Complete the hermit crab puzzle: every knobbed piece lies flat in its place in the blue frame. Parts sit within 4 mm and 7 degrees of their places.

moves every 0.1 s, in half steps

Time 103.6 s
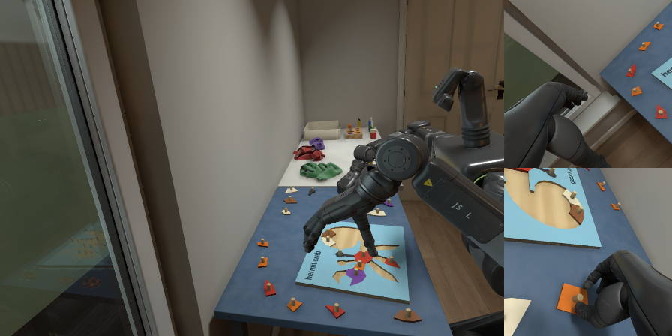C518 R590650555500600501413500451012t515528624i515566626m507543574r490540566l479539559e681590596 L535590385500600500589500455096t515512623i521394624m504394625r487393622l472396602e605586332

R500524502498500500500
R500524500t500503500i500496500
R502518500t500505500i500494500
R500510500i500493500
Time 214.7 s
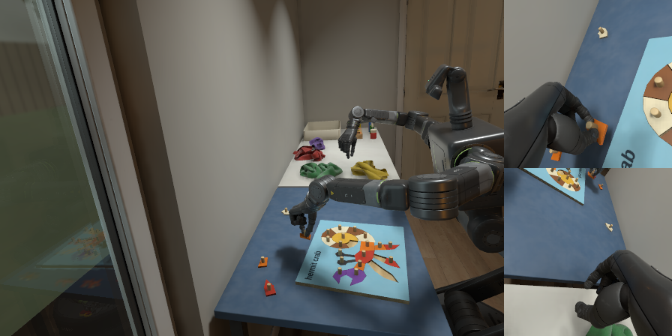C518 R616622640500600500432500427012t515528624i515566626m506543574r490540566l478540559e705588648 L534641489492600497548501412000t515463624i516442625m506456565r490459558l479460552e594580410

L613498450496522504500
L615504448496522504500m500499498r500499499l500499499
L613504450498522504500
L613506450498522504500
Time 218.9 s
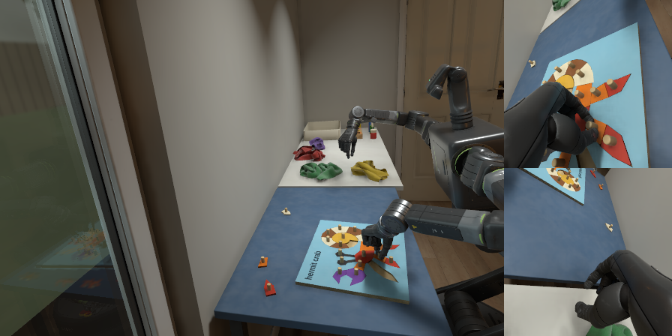C518 R616622640500600500432500427012t515528624i515566626m506543574r490540566l478540559e704588648 L587654466497600502514503401000t515463624i516441625m506455562r489458556l478458551e636592381

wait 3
Lt501494498i501507498
Lt499500500i500501500
L500504500t500501500i500499500
L500502498t500501500i500498500
L500500498t501502500i500498500
L500494500t501503500i500498500
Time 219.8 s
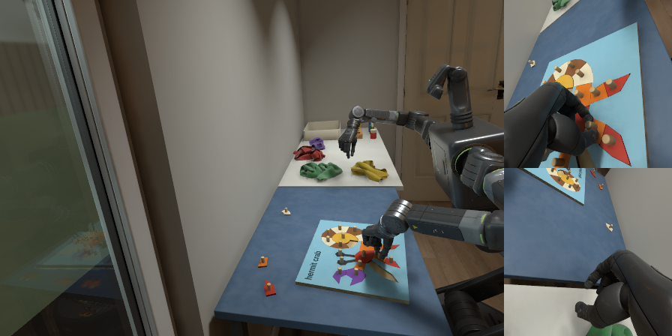C518 R616622640500600500432500427012t515528624i515566626m506543574r490540566l478540559e704588648 L587654466497600502514503401002t515464624i516438625m506455562r489458556l478458551e636592381

L500484500t500508501i499495500m500501504r500500503l501502502
L498474498t500507500i499496500r500501504l501502503
L490466496500494500500t500505500m500501507r501503504l500502506
L478462494500484500500r500501505
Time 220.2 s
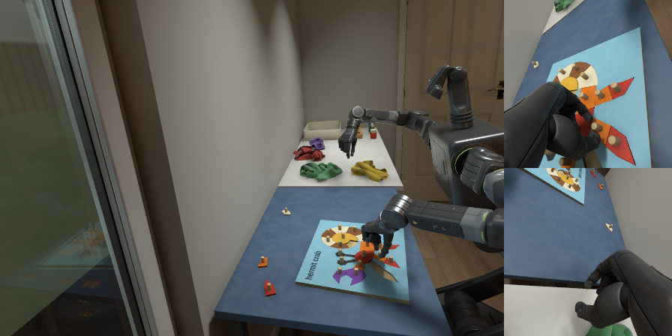C518 R616622640500600500432500427012t515528624i515566626m506543574r490540566l478540559e704588648 L586649466497600502516503401011t515472624i515434625m507457567r490459560l478461555e637592381

L454470487500466500500r500501504
L430482481500450500500m500500502r500499503l501500502
L410490476500436498500m500500502r500500502l501500502
L399492474500426498500m500500502r500500502
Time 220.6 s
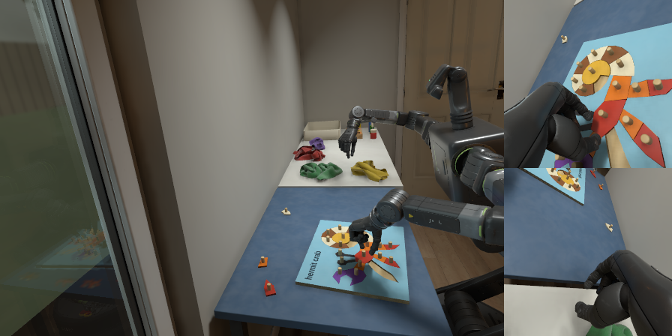C518 R616622640500600500432500427012t515528624i515566626m506543574r490540566l478540559e704588648 L573645462497600501548502412012t515472624i515434625m507457571r490460564l479461559e635591382

L395492474500422500500m500500502
L393492472500422500500m500500502
L393494472500422500500e435480525
L393496472500422500500m499499502e429476535
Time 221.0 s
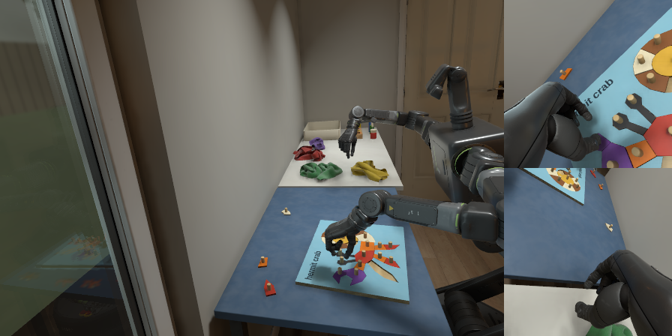C518 R616622640500600500432500427012t515528624i515566626m506543574r490540566l478540559e704588648 L547643456499600500591501459012t515472624i515434625m507457573r490460566l479461559e620586388

L393496472498422500500e423474542
L395500472498420500500e417478552
L395502472498422502500
L395504470500422502500
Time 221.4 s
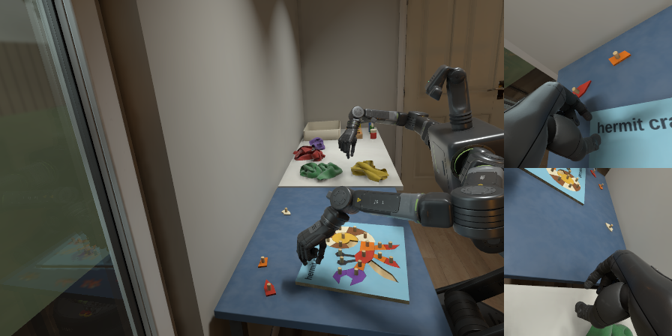C518 R616622640500600500432500427012t515528624i515566626m506543574r490540566l478540559e704589648 L527644450499600500600501508012t515472624i515434625m506456574r490460566l479461559e607583397

L395506472500422500500
L397508472500422500500
L409508474498432500500
L422506478498442500500e440502595
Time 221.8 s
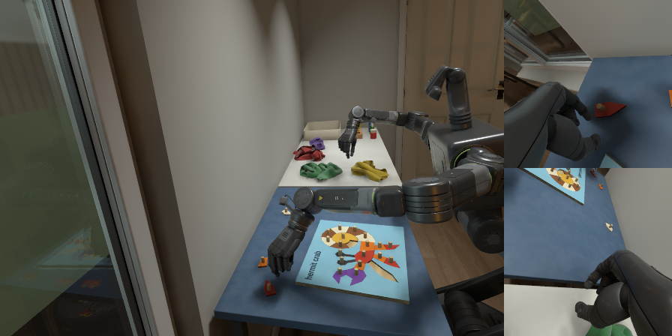C518 R616622640500600500432500427012t515528624i515566626m506543574r490540566l478540559e704589648 L505645445500600500581500559012t515472624i515434625m506456574r490460566l479461559e590583415

L446508485498458500500
L468508489500474502500
L486518494500486500500
L494518496
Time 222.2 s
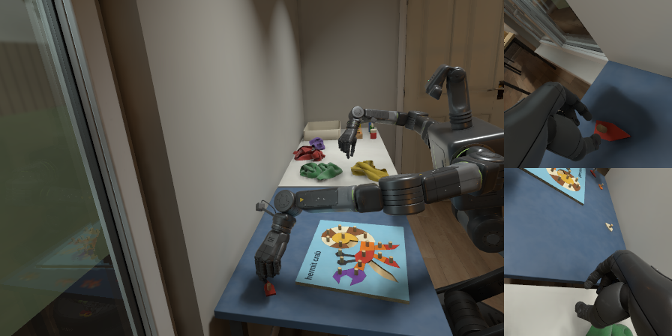C518 R616622640500600500432500427012t515528624i515566626m506543574r490540566l478540559e705588648 L496648443500600500565500576012t515472624i515434625m506456574r490460566l479461559e583585428

L498514498498498500500
hold
hold
hold
hold
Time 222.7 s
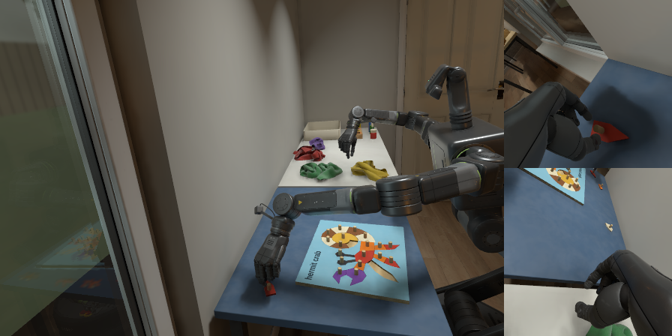C518 R616622640500600500432500427012t515528624i515566626m506543574r490540566l478540559e705588648 L496650443500600499565501576012t515472624i515434625m506456574r490460566l479461559e583586428

hold
L502496498
hold
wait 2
L502506498502500500500
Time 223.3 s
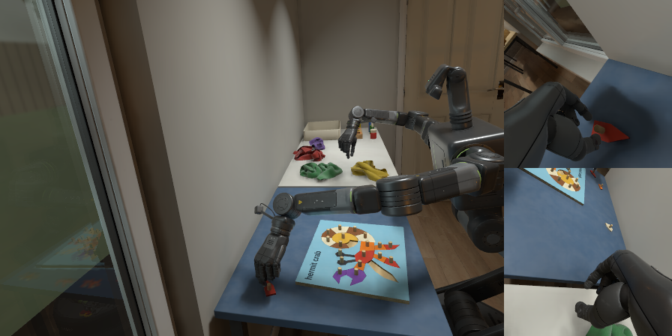C518 R616622640500600500432500427012t515528624i515566626m506543574r490540566l478540559e705588648 L496649443500600499565501576012t515472624i515434625m506456574r490460566l479461559e583586428

L502514498
L502520498
L500522498t500498500i500503500
L500516500t500496500i501505500
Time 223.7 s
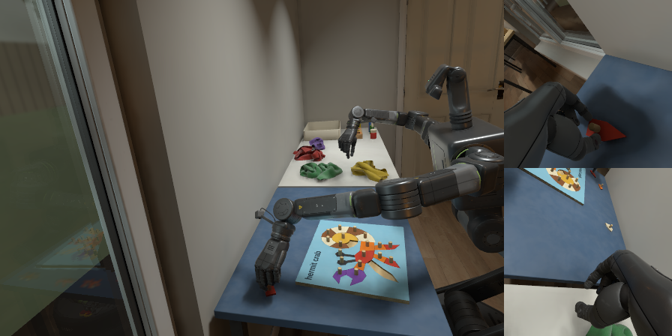C518 R616622640500600500432500427012t515528624i515566626m506543574r490540566l478540559e705588648 L496654442500600500565500576011t515471624i515435626m506456574r490460566l479461559e583588428

L502508500i501505500
L502502500t500496500i500505500
L502500498t500497500i500505500
Lt500497500i500505500
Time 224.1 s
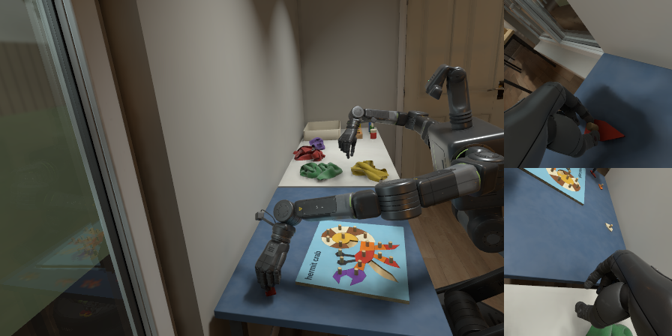C518 R616622640500600500432500427012t515528624i515566626m506543574r490540566l478540559e705588648 L496655443500600500565500576003t515467624i516441626m506456575r490460566l479461559e583588429

Lt500497500i501506500
L502496498t500499500i501503499
L502484498t500494498i501508497m500500498r500500499l500500499
L502470498t501488496i502512495m501500497r500500497l501500497
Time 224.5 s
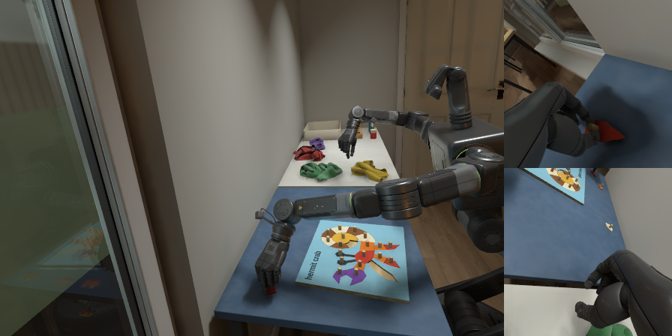C518 R616622640500600500432500427012t515528624i515566626m506543574r490540566l478540559e705588648 L496653442500600500565500576002t515467624i516444625m506456573r490460565l479461559e583588428

L508460500500508500500t501485495i502513495m501500497
L520456500500516500500i502513495m500500497r500500497l501499497
L538456501502534502500m500500497r500500497e537470435
L554464499502550504500m500500497l500500498
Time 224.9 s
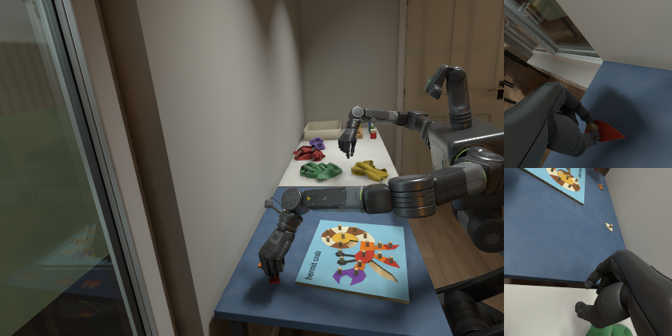C518 R616622640500600500432500427012t515528624i515566626m506543574r490540566l478540559e705588648 L501644443499600500578501563001t515466624i516444625m506456570r490460561l479460555e587583420

L570478499502564504500t502486496m500500497r500500497l500500498
L580488502504574504500
L584492502504578502500m500500497r500499497l500499498
L582492504504578502500
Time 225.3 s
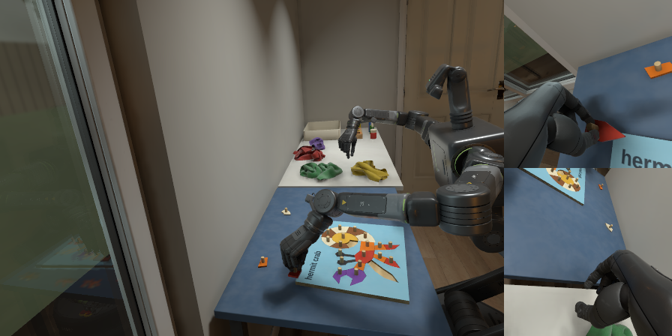C518 R616622640500600500432500427012t515528624i515566626m506543574r490540566l478540559e705588648 L518642443497600503599502514001t515465624i516444625m506456566r490459558l479460553e604583399

L582492504504578502500m500500497l500499498
L582494502506578502500m500500497r500499499
L582496502506578500500
L582498502506578500500
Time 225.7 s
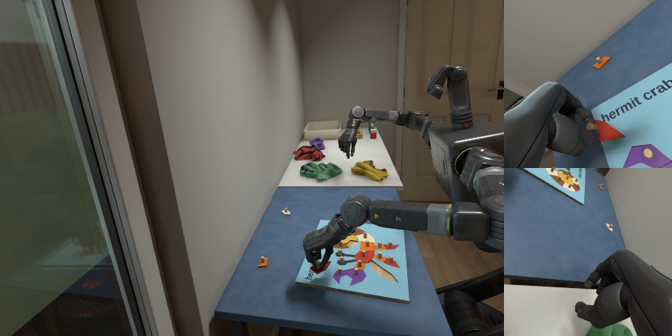C518 R616622640500600500432500427012t515528624i515566626m506543574r490540566l478540559e704588648 L535641444499600507591504459001t515465624i516444625m507456563r490458557l478459551e621587388

L580498504506578500500t502486495m500499499r499499499l500499499
L580500504508580498500
L580502504506578496500
L580502504506578496500
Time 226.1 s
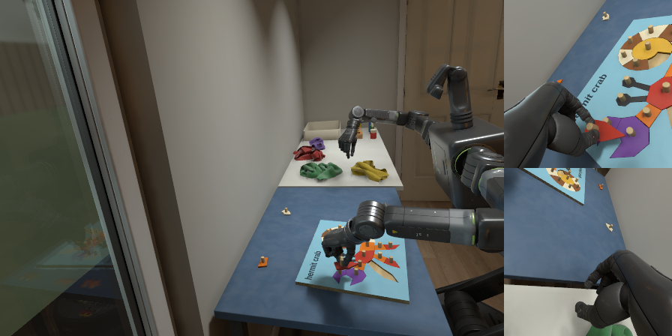C518 R616622640500600500432500427012t515528624i515566626m506543574r490540566l478540559e704588648 L553641445504599510554506416001t515465624i516444625m507455562r490458556l478458551e629589384

L580504504506578496500
L578504504506580496500
L580506506504580494500
L578508506502578494500
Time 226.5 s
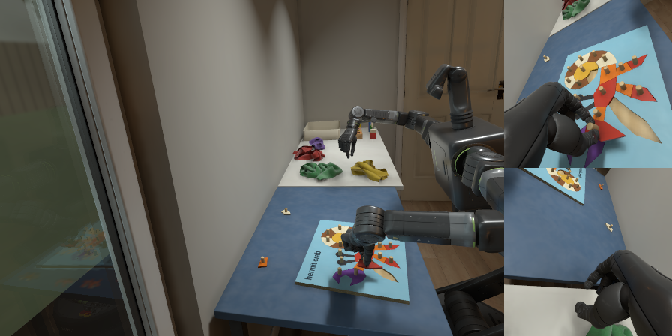C518 R616622640500600500432500427012t515528624i515566626m506543574r490540566l478540559e704588648 L570643446512599508500508400001t515465624i516444625m507455562r490458556l478458551e629590384

L570506505502570494500
L558506505502558494500
L542506503502542494500
L528510501500526496500e486494504
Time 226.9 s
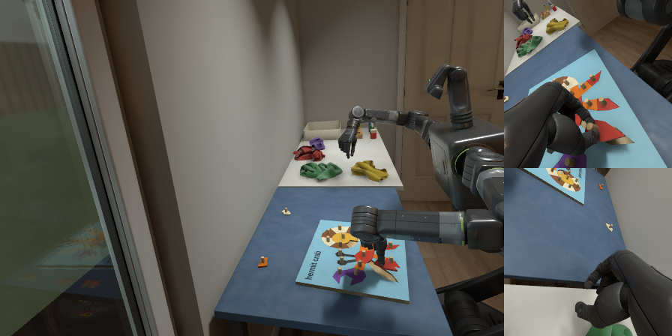C518 R616622640500600500432500427012t515528624i515566626m506543574r490540566l478540559e704588648 L581644447517598504463510408001t515465624i516444625m507455562r490458556l478458551e626590385

L516526500500514498500e488496504
L506538500500508498500e488498504
L502532500
L500510500500500500500
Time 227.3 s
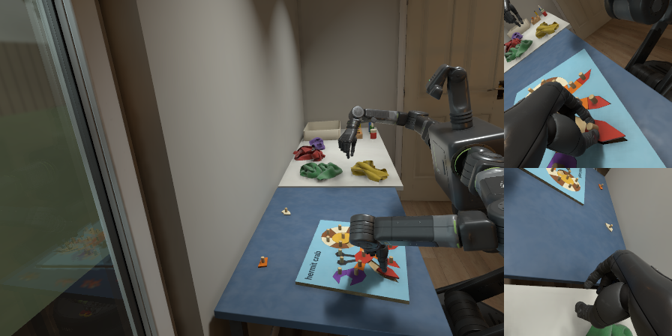C518 R616622640500600500432500427012t515528624i515566626m506543574r490540566l478540559e704588648 L583650447518598503459510410001t515465624i516444625m507455562r490458556l478458551e624589386

hold
hold
L500502500500502500500
L498504502500506500500
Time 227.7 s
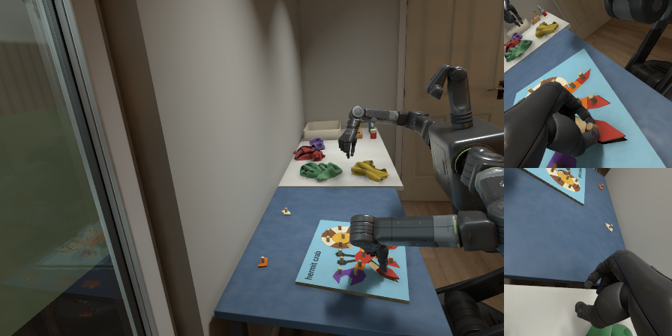C518 R616622640500600500432500427012t515528624i515566626m506543574r490540566l478540559e704588648 L583651447518598503458510410001t515465624i516444625m507455562r490458556l478458551e624589386

L500506500
L500506500
L498506500
L496502500500500502500
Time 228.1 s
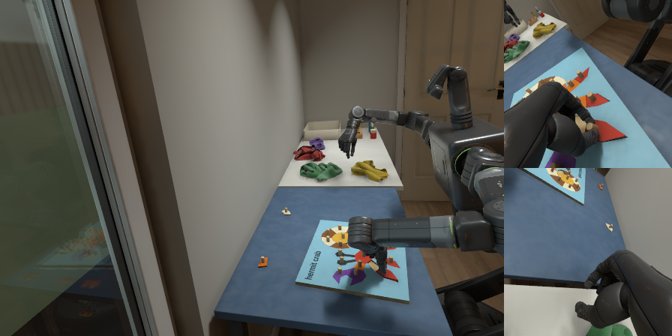C518 R616622640500600500432500427012t515528624i515566626m506543574r490540566l478540559e704588648 L582652447518598503457510411001t515465624i516444625m507455562r490458556l478458551e622589387

L500502500498500510500
L506502500498500518500
L508504500498500522500
L508506500498500522500
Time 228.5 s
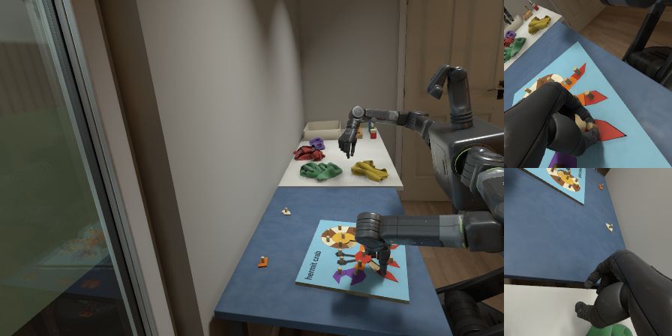C518 R616622640500600500432500427012t515528624i515566626m506543574r490540566l478540559e704588648 L583653447506600501456503410001t516465624i516444625m507455562r490458556l478458551e626590385

L506502500498500514500
L502500500500500506500
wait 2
Lt501490497i502510497
L502502498t500496499i500504499
Lt500501500i500499500
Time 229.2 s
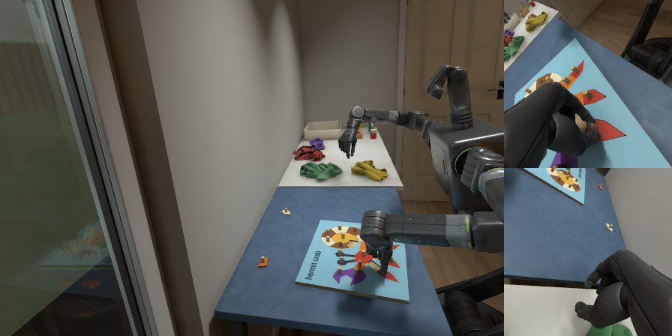C518 R616622640500600500432500427012t515528624i515566626m506543574r490540566l478540559e704588648 L583654447501600500456501410002t515466624i516443626m507455562r490458556l478458551e629590384

Lt500501500
L500498500t501502500i500498500
L500492500t501502500i500498500
L500482500t500506500i499493500m500500502r500501502l500501501
L500474502t499505500m500503504r501503503l501503503
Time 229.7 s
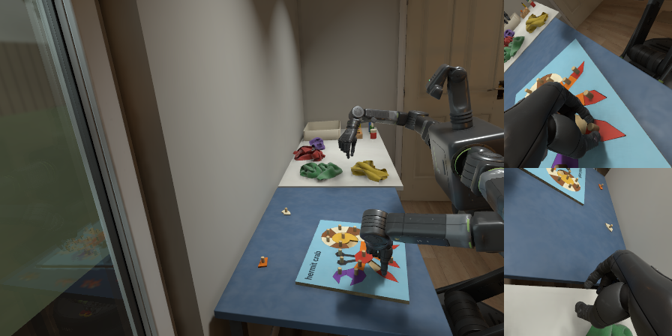C518 R616622640500600500432500427012t515528624i515566626m506543574r490540566l478540559e704588648 L583652447501600500455501410008t516469624i516439626m507455563r490458556l478458551e629590384

L496466510500496500500t499502500m500500505r500501506l500501504
L490462522500492500500m500501507r500501504l501502504
L475472547500486500500r500500503l501501505
L460484575500478500500m499499504r500500502
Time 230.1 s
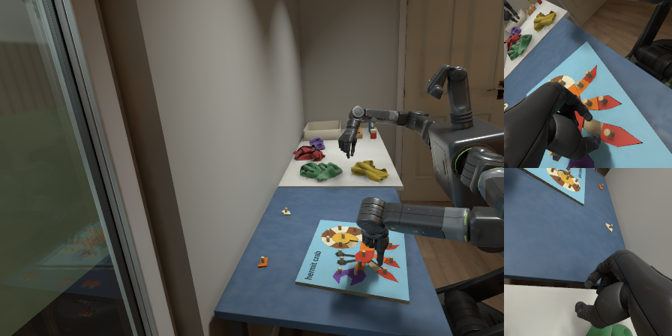C518 R616622640500600500432500427012t515528624i515566626m506543574r490540566l478540559e704588648 L580646452501600500461501408011t515472624i515434626m507457570r490460562l479461556e627589385

L450490597500472500500m500500502r500500502
L446492607500468500500t500501500m500500502r500500502l500500502e423476542
L444492613500466502500m500500502r500500502e421476552
L442490613500466502500r500500502e421480560
